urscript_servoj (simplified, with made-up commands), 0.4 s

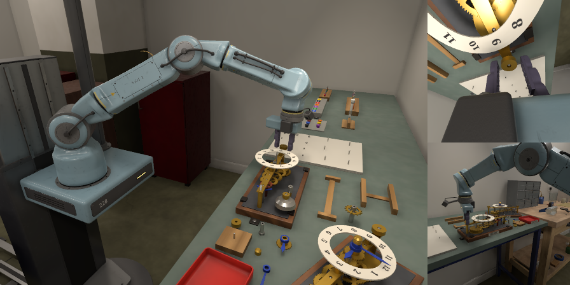R joints -36 56 -24 58 -3 82 95, 662 287 93, 1 -1 -100, -97 24 -1, 34. Torso joints 533. Base. Camera 781 -530 461, -39 83 -41, 91 42 0
servoj([-0.6293, 0.9749, -0.4210, 1.0134, -0.0563, 1.4366, 1.6593])
rq_move(133)
set_torso([0.533])
set_base([0.000, 0.000, 0.0000])

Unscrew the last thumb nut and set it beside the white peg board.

servoj([-0.7102, 0.9762, -0.5998, 1.0844, 0.0979, 1.4385, 2.2647])
